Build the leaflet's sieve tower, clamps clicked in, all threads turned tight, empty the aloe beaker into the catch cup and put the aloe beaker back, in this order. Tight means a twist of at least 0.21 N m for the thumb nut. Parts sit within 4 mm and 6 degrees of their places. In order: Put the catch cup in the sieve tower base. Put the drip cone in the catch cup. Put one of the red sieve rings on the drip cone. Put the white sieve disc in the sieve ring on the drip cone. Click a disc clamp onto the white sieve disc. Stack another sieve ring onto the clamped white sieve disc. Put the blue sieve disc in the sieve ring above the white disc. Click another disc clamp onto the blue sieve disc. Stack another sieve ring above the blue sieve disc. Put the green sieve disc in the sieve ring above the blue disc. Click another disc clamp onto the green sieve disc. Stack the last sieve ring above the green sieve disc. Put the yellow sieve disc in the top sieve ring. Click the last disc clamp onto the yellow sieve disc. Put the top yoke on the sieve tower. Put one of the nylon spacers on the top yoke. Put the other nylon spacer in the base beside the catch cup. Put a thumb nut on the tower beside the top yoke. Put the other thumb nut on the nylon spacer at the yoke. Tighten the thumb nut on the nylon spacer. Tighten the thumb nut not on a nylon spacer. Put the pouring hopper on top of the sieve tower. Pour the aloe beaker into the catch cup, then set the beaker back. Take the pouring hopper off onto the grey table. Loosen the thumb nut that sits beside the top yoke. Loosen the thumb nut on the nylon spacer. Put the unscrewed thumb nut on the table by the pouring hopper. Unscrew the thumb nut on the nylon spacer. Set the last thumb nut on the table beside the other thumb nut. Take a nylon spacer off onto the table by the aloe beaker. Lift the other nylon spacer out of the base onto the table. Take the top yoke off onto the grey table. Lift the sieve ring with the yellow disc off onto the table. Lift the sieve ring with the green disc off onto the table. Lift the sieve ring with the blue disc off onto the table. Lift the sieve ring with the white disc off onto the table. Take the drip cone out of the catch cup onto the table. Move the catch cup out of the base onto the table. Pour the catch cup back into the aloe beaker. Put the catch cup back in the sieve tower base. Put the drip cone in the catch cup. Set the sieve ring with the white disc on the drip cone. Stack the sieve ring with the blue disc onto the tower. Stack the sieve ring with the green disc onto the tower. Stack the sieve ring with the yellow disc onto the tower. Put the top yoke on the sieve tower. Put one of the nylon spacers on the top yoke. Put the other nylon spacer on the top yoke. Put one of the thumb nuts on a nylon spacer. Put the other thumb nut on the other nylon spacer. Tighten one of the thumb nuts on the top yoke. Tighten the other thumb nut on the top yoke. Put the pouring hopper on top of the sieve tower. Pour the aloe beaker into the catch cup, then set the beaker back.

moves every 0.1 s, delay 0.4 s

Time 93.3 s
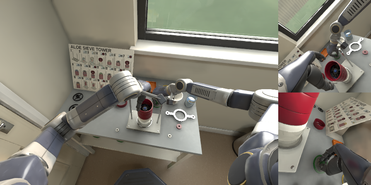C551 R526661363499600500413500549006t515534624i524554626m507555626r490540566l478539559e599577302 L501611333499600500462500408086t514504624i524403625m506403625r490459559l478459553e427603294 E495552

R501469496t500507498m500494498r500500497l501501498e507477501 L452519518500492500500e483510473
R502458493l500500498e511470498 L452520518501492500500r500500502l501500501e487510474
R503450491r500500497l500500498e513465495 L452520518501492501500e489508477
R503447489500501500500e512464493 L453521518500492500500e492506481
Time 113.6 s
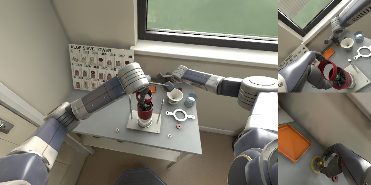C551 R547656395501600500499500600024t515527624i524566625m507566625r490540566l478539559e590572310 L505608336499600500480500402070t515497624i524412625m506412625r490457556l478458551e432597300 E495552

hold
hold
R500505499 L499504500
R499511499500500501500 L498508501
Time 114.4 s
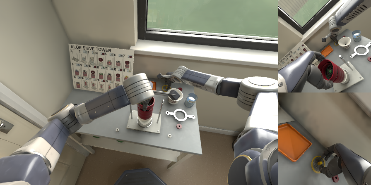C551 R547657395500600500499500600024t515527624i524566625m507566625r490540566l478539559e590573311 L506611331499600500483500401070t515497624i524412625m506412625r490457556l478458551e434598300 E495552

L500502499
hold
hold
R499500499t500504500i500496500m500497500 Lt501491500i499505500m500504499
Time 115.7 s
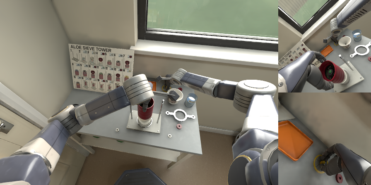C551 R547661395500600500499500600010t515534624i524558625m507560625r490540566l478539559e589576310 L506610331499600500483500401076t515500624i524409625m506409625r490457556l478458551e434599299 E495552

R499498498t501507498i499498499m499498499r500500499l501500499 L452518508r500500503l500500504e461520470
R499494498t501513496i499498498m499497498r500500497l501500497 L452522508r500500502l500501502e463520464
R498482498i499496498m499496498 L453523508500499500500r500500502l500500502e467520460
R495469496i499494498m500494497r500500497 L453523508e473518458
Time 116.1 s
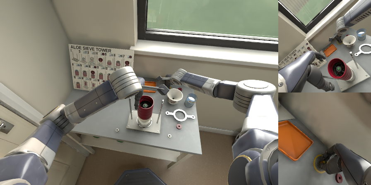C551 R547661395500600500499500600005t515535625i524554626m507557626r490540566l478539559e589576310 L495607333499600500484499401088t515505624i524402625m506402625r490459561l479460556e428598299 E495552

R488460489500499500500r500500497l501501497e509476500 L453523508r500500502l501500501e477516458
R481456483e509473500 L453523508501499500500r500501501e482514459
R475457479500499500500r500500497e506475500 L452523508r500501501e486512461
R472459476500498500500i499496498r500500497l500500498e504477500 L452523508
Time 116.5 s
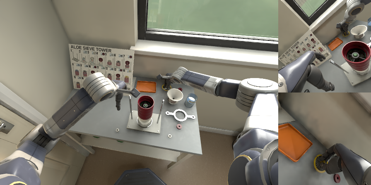C551 R546656395500600500499500600003t515538624i524554625m506558625r490540563l479539557e590574310 L475617337500600499485499401088t515505624i524402625m506402625r490459564l478461559e413606283 E495552

R471461473e500478502 L452523508500499500500
R473462471499499500500r500501497l500500498e501478501 L453523508
R476462468499498500500e500478500 L453523509
R479462466e503478497 L453523508
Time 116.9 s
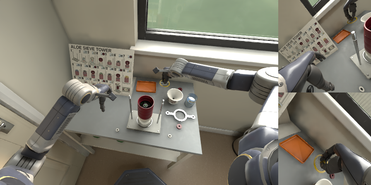C551 R538638388500600501497499600002t515538624i524553625m506558625r490540560l479540554e594563310 L454627341500600500486500401088t515505624i524402625m506402625r490460566l479461560e405613265 E495552

R481464463r499501499l500501499e502478497 L453523508501499500500
R483465462499498500500e502478496 L453523508
R483466460e499478497 L453523508
R482471458r500501499l500501500e497482499 L454523508500499500500
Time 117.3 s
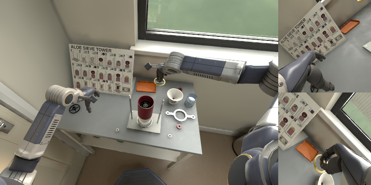C551 R527621375500600500495500600002t515538624i524553625m506558625r490541557l479540552e596553310 L433638345500600500486500401088t515505624i524402625m506402625r490460566l479461560e402615253 E495552

R480479455500499500500e494485502 L455521508
R478488453500498500500e489489506 L459520508
R477498454499498500500e484496511 L469515505
R478506458e481499514 L481509503
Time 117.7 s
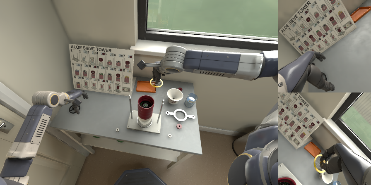C551 R519606358500600500493500600002t515538624i524553625m506558625r490542557l478541551e596543308 L413648349500600500487500401088t515505624i524402625m506402625r490460566l479461560e400614248 E495552

R484508468 L491504501
R490505479500499500500 L498500500500499501500
R496502489
hold
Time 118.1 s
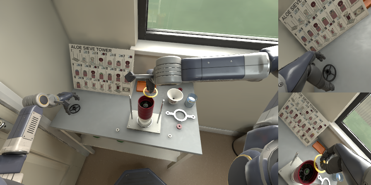C551 R510603338500600500491500600002t515538624i524553625m506558625r490542556l478542551e592538310 L397656352501600500488500401088t515505624i524402625m506402625r490460566l479461560e397611249 E495552

hold
hold
hold
hold
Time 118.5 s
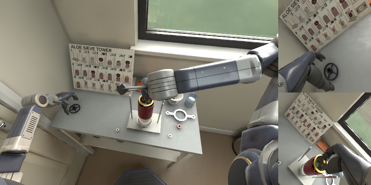C551 R506605331500600501490499599002t515538624i524553625m506558625r490542556l478542551e586539314 L396657352500600500488500401088t515505624i524402625m506402625r490460566l479461560e397611249 E495552

hold
R501500499 L502499499
hold
R501500499
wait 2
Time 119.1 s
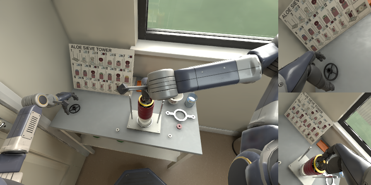C551 R506605331500600500490500599002t515538624i524553625m506558625r490542556l478542551e586539314 L396657352500600500489500401088t515505624i524402625m506402625r490460566l479461560e397611249 E495552

R501508499 Lt500491500i500509500m500509500
R501516499 L501500499t500487500i500513500m500512500
R501516498 Lt500488500i500512500m500512500
R501513498e498504502 Lt500488500i500512500m500512500
R501511498 Lt500488500i500512500m500512500
R501508499 Lt500488500i500512500m500512500
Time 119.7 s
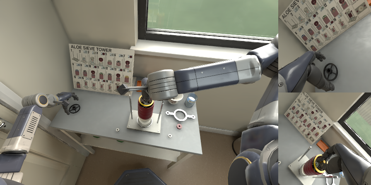C551 R506606331500600500490500599002t515538624i524553625m506558625r490542556l478542551e586540314 L396657352500600500489500401085t515503624i524404625m506403625r490460566l479461560e397611249 E495552

R501504499 Lt500490500i500505500m500510500
L500500499t500498500i500505500m500505500
L500504499t500498500m500503500
L501509499t500501500i500501500
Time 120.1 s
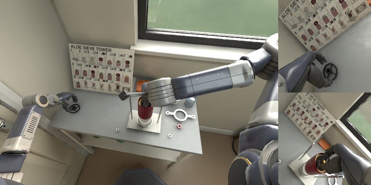C551 R506612331500600500490500599002t515538624i524553625m506558625r490542556l478542551e585542315 L396657352500600500489500401053t515487624i524420625m506419625r490460566l479461560e397611249 E495552

L501511500t500495499i500502499m500503499r500500499l500500499
Rt499510496i499497499m500493497r500501500 L501509500t500497500i500501500m500501500r500500501l499500500
L501505499i500502500m500501500r499500500l500500499
Lt500494499i499503500m500503500r500500499l500500499
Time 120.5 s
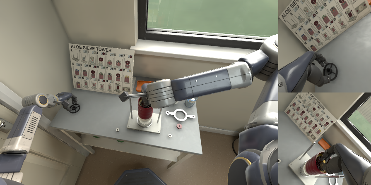C551 R506613331500600500490500599002t515538624i524553625m506557625r490542556l478542551e585543316 L396657352500600500489500401037t515480624i524428625m506429625r490460566l479461560e397611249 E495552

Lt499500500i500500501m500499500r500500501l501500500
Lt500501500i500499500r500500501
R500500499 Lr500500501
Rt500507498i499498500m499495498 Lt500496500i500506499m500505500
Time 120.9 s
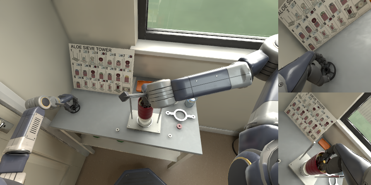C551 R507613331500600500490500599002t515538624i524553625m507557625r490543556l478542551e585543315 L396661352500600500489500401032t515477624i524430625m506430625r490460566l478461559e398612249 E495552

Rt500502500i500499500m500499500 Lt500489500i500512500m500511500
R501499499t500499500i500501500m500501500 L501500499t500489500m500511500
R501497499t500498500i500503500m501502500 Lt500496500i500501500m500501500r500500499
R501495499t500497500i500504500m500504500 Lt501493498i499501499m500501499r500500497l500499498
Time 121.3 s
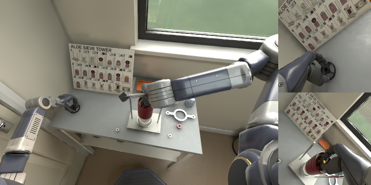C551 R506613331500600500490500599002t515538624i524553625m507557625r490543556l478542551e585543316 L396661352500600500489500401032t515476624i524430625m506430625r490460566l479461559e398612249 E495552

R501490499t500496500i500506500m500505500 Lt501489496i499502498m500503497l501500497
R500487499t500494500i500508500m500506500r500500503l500498504 L500499500t501491497i499504498r500500497
R500488499t500496500m500503500r500498506l500499503 L500495499t501491497i499506498m500506498r500500497l501500498
R501491499r500499504l501498506 L501491499t500492498r500500497l500500498
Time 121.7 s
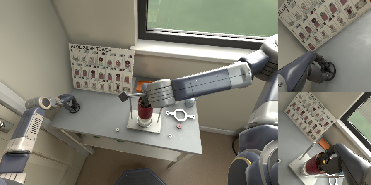C551 R506613331500600500490500599006t515536624i524554625m507559625r490543556l478542551e585543315 L396661352500600500489500401016t515469625i524439626m506438626r490460566l479461559e399612249 E495552

R501495499t500499500r500498506 Lr500500497l500500498
Rr500498504l501499504 L500497499t500491498r500500497l500500498
L500499499
Rr500500502l500500502 Li500504499r500499497l500499498
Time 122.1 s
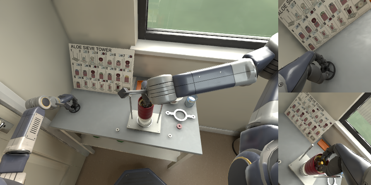C551 R506608331500600500490500599018t515531624i524562625m507565625r490542559l478540554e586541315 L396661352500600500488500401014t515467624i524438625m506437624r490460563l479461556e398612249 E495552

R502499499500501500500t500494500i500506500m500505500 L502499499
R508495500500503500500t500486500i500514500m500513500 L509495499
R516490502500505500500t500478500i500522500m500521500e512491491 L518490499500501500500i499504499r500499499l500499499
R527483503500508500500t500474500i500525500m500525500e521487484 L530483499
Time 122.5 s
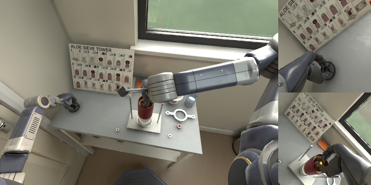C551 R506607331500600500490500599019t515530624i524564625m507565625r490540565l479539558e586540314 L396659352500600500489500401014t515468624i523439625m507438625r490460559l479461554e398612249 E495552

R537479504500512500500t500474500i499523501m500526500e530500480 L540477498
R545483507500514500500e536514476 L546474498500501500500r499499499l500499499
R549491510500515500500i500509499e537524474 L548474498
R549504512500515500500 L548474498500501500500
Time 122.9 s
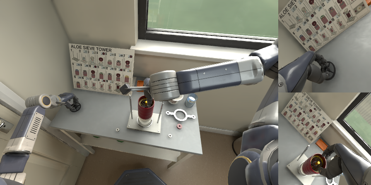C551 R510605331500600500494500600044t515518624i524577625m507577625r490540566l479539560e589538313 L400658352500600500488500401014t515467624i524439625m507438625r490459557l479460552e399613249 E495552

R546516512500515500500 L547474498
R540528511500515500500 L546474498500501499500e501495521
R534537509500515500500 L546473498e500493525
R528543506500515499500 L546473498500501500500e503492528
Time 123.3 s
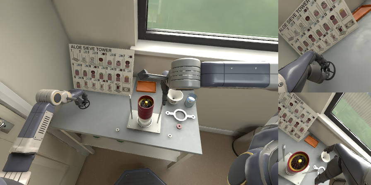C551 R528599335500600500514500599094t514492624i523600626m507602625r490540566l479539560e603543303 L418648352500600500487500401014t515467624i524439625m507438625r490458556l478458551e400614252 E495552

R522546503500515499500 L546473498500501500500e506490531
R518548501501515500500 L546473497500501500500e508488534
R515549499501514500500 L547473497e510487537
R513550498500513499500 L546472497500501500500e514485538
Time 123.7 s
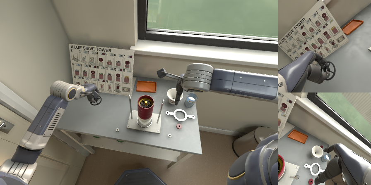C551 R545610340499600500536501593094t514492624i524598627m507602625r490540566l479539560e612551293 L439636352500600500486500401014t515467624i524439625m507438625r490458556l478458551e401612260 E495552

R512550499500510499500 L545472496e517483538
R511548499500506500500 L544471496500501499500e520481538
R510543498 L545471495e524480537
R508531498 L545472492e528479534
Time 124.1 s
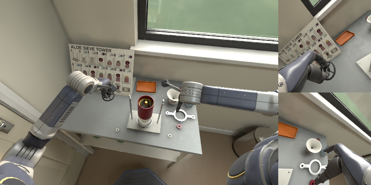C551 R554631341499600500556500583094t515492624i524598627m507602625r490540566l479539560e611563292 L459625351500600500485500401014t515467624i524439625m507438625r490458556l478458551e405607274 E495552

R505519499 L544474489
R502508499 L543479482
L540487475
L532497468
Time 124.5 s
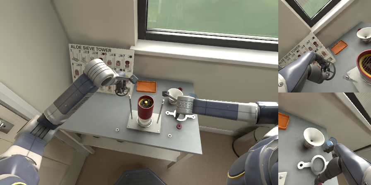C551 R559652341500600500564501577094t515492624i524598627m507602625r490540566l479539560e610574291 L479612350501600500484500401014t515467624i524439625m507438625r490458556l478458551e413599291 E495552

L524505465e518502503
L516507472
L509505482
L503502491
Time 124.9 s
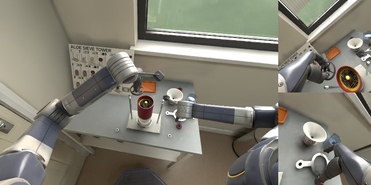C551 R560658341500600500564500577094t515492624i524598627m507602625r490540566l479539560e609576290 L498603343501600500483500401014t515467624i524439625m507438625r490458556l478458551e427593302 E495552

hold
L499499499
hold
hold
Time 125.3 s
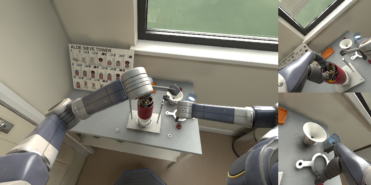C551 R560658341500600500564500577094t515492624i524598627m507602625r490540566l479539560e609576291 L506606331501600501484501401014t515467624i524439625m507438625r490458556l478458551e433594303 E495552

hold
hold
R498499499 L498500499
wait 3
R499504499 L498502498499500501500
R499509499 L497505498
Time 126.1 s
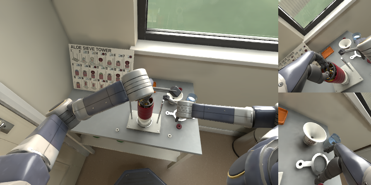C551 R560658341500600500564500577094t515492624i524598627m507602625r490540566l479539560e609576291 L506606331501600500483500401014t515467624i524439625m507438625r490458556l478458551e434594303 E495552

R499509499 L498509498499500500500
R499507499 L498511499
R499504499 L499511499
L499510499
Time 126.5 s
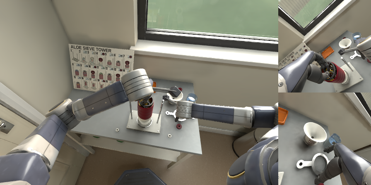C551 R560659341500600500564500577094t515492624i524598627m507602625r490540566l479539560e609577291 L506606331500600500483500401014t515467624i524439625m507438625r490458556l478458551e433594302 E495552

L500509498
L499508499
L499508499
L499511498
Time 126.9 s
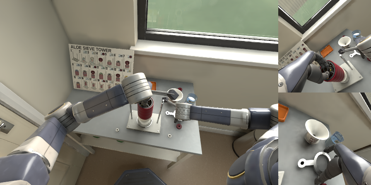C551 R560662341500600500564500577094t515492624i524598627m507602625r490540566l479539560e608579291 L505611331500600499483499401014t515467624i524439625m507438625r490458556l478458551e432597300 E495552

L499515499
L499519499
L498522498
L498524498
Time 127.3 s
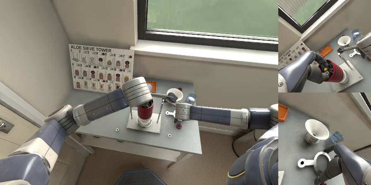C551 R560662341500600500564500577094t515492624i524598627m507602625r490540566l479539560e608579291 L506614331500600500483500401014t515468624i524439625m507439624r490458556l478458551e432599299 E495552

hold
R500500502500500499500
L499517498
L499511498e501498502
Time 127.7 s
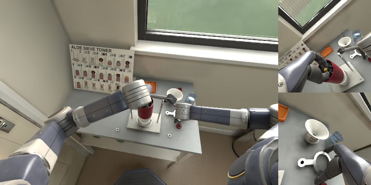C551 R560662342500600500564500577094t515492624i524598627m507602625r490540566l479539560e608579292 L506614332502600503483503401013t515468624i524440624m506440624r490458556l478458551e431600299 E495552

L499506498
L499501498
L499501497
L499501497
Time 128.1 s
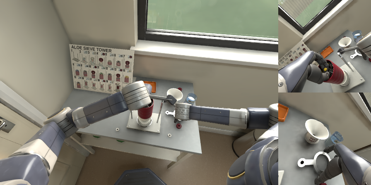C551 R560662342501600500564499577094t515492624i524598627m507602625r490540566l479539560e608579293 L506614332502600504483504401014t515468624i524440624m507440624r490458556l478458551e431600299 E495552

R499499498
hold
hold
hold
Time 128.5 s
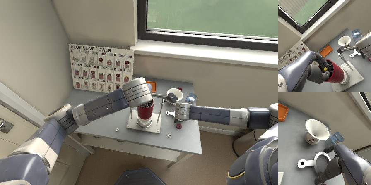C551 R560662341500600500564500577094t515492624i524598627m507602625r490540566l479539560e608579291 L506613331500600500483500401014t515468624i524439625m507439625r490458556l478458551e431598299 E495552

L499499498502500500500
L498497497505500499500
L498496498504500499500
hold
